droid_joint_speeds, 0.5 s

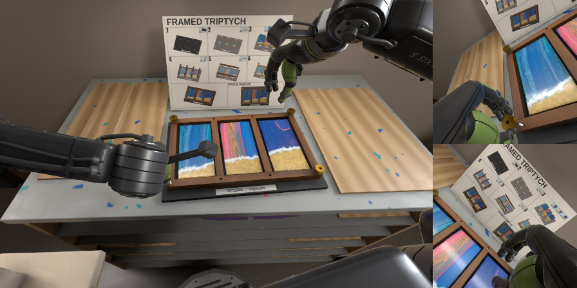R joints 99 68 -75 123 -104 86 -127, 442 -267 210, -1 0 -100, 100 1 -1, 28, tips 15 25 124, 24 68 126, 6 69 125, -10 40 66, -21 39 60. L joints 100 20 -103 132 58 -94 118, 371 31 77, 1 1 -100, -100 -9 -1, 18, tips 15 -31 124, 23 -64 125, 6 -62 125, -10 -43 56, -22 -42 51. Torso joints 380. Base. Head -16 50. Camera 96 -22 495, 62 -17 -77, -27 -96 0

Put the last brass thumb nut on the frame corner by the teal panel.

[0.00, 0.00, 0.00, 0.00, 0.00, 0.00, 0.00, 0.70, 0.000, 0.000, 0.000, 0.000, 0.000, 0.000, 0.000, 0.000, 0.000, 0.000, 0.000, 0.000, 0.000, 0.000, 0.000, -0.02, -0.08, 0.01, -0.03, 0.00, -0.03, 0.05, 0.97, 0.000, 0.000, 0.000, 0.000, 0.000, 0.000, 0.000, 0.000, 0.000, 0.000, 0.000, 0.000, 0.000, 0.000, 0.000, 0.000, 0.000, 0.000, 0.000, 0.00, 0.00]
